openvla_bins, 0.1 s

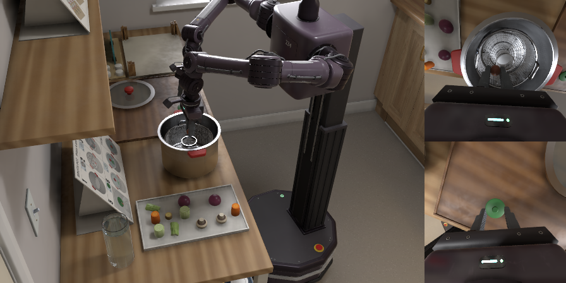R -127 -200 2082, -20 85 48, -68 -48 56, 40. L -81 -40 1727, -5 77 64, -33 -62 71, 20. Base. Camera 1263, 1 -77 -64

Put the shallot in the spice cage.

128 128 128 128 128 128 94 127 132 141 127 134 131 0 128 128 128
